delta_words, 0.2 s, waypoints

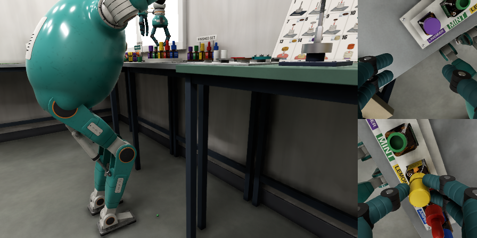R -102 -81 1286, 0 100 0, 96 0 27, 17, tips 0 -17 144, 12 14 145, -12 20 146. L -215 -154 1410, 0 100 0, -7 0 -100, 60, tips 0 40 146, 12 -37 147, -12 -38 147. Base. Camera 883, 0 28 96, 100 2 0

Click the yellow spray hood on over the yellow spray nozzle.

R up 4 close 1t500501500i500499500m500500500 L right 0 open 1t500500500i500500500m500500500
